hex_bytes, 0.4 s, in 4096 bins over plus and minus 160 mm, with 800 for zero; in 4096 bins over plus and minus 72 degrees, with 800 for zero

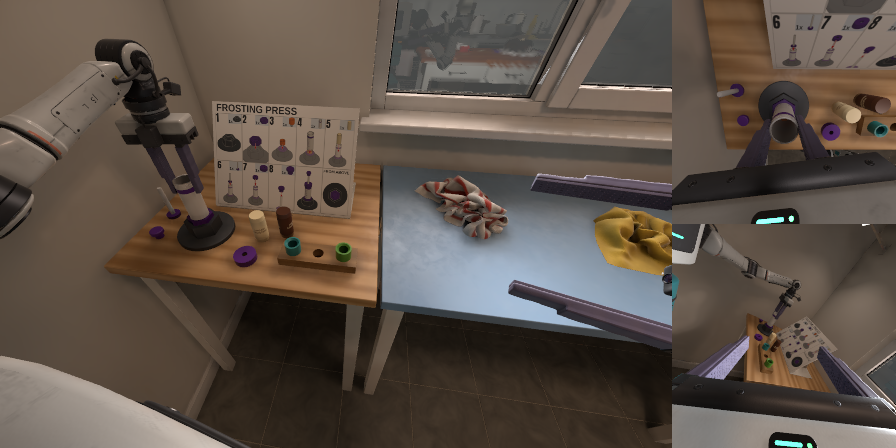R 229 205 204, -85 15 51, 41 -43 80, 128. L -360 349 505, 0 100 -1, 100 0 1, 45. Base. Camera 498, 0 68 73, 100 0 0

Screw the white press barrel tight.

8008008008008008000007F87F880580780AD04B40800800800
